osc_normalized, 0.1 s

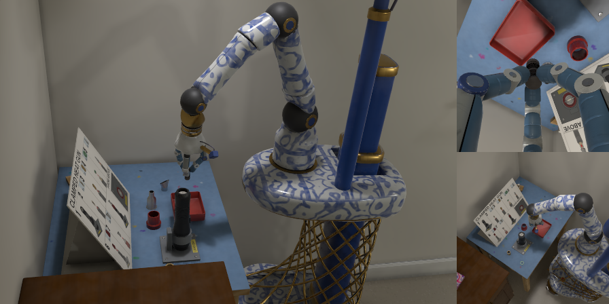R 415 89 201, 2 -19 -98, 97 24 -3, 10, tips 0 -12 145, 12 6 146, -12 7 146. Base. Camera 528 1419 1026, -15 -86 -49, -99 13 7

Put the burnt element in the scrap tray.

[-0.016, -0.086, -0.118, -0.042, -0.061, -0.207, 0.76, 0.000, 0.000, 0.000, 0.000, 0.000, 0.000, 0.000, 0.000, 0.000, 0.000, 0.000, 0.000]
